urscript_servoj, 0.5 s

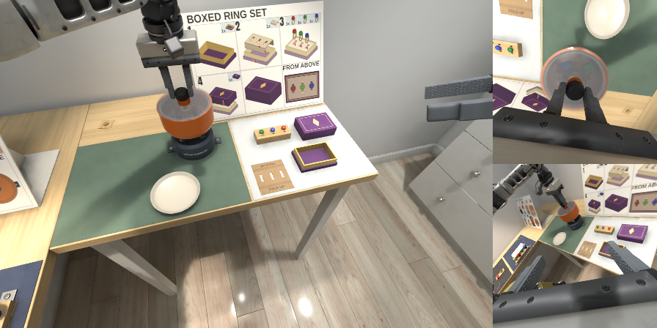R joints 13 44 25 118 -76 93 -15, 388 -266 291, 38 80 -46, 80 -54 -28, 110. L joints 93 22 -92 60 -87 90 -132, 573 156 181, 0 0 -100, -18 98 0, 31. Torso joints 470. Base. Camera 116 1 485, 62 1 -78, 1 -100 0
servoj([0.2286, 0.7749, 0.4395, 2.0665, -1.3318, 1.6286, -0.2606]) # right
rq_move(0) # right
servoj([1.6266, 0.3873, -1.6135, 1.0457, -1.5147, 1.5769, -2.2998]) # left
rq_move(183) # left
set_torso([0.470])
set_base([0.000, 0.000, 0.0000])

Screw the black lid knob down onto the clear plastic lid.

servoj([0.2277, 0.7749, 0.4411, 2.0676, -1.3312, 1.6289, -0.2603]) # right
servoj([1.6202, 0.3927, -1.5999, 1.0572, -1.5259, 1.5825, -2.9051]) # left
rq_move(255) # left
set_base([0.000, 0.000, 0.0001])
